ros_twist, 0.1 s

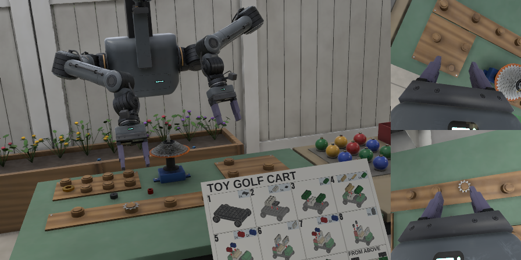R 757 -117 131, 63 1 -78, 2 -100 0, 64. L 557 246 182, 47 12 -88, 26 -97 0, 68. Base. Camera 1991 -170 581, -94 19 -28, 21 97 -6

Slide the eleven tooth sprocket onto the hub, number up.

right_twist: {linear: {x: 0.121, y: -0.061, z: -0.168}, angular: {x: -0.03, y: -0.04, z: -0.09}}
right_gripper: {position: 0.064}
left_twist: {linear: {x: 0.000, y: 0.000, z: 0.000}, angular: {x: 0.00, y: 0.00, z: 0.00}}
left_gripper: {position: 0.068}
cmd_vel: {linear: {x: 0.000, y: 0.000}, angular: {z: 0.00}}
